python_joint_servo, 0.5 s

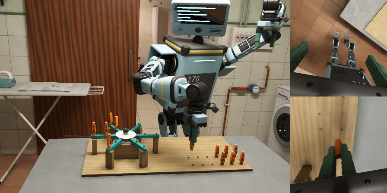R joints 86 50 -68 75 -102 95 -60, 547 -401 994, 0 0 -100, 99 -13 0, 11. L joints 143 28 -85 82 124 -116 63, 404 154 1373, 0 0 -100, 0 -100 0, 110. Torso joints 494. Base. Camera 1293 -1052 1445, -84 47 -27, 47 88 4
right.servo_j([1.509, 0.880, -1.193, 1.314, -1.786, 1.660, -1.050])
right.gripper.move(0.011)
left.servo_j([2.488, 0.495, -1.491, 1.434, 2.164, -2.018, 1.106])
left.gripper.move(0.110)
torso.move(0.494)
base.move(0.000, 0.000, 0.000)

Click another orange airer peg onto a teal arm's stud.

right.servo_j([1.505, 1.147, -1.156, 1.388, -1.716, 1.685, -1.535])
right.gripper.move(0.000)
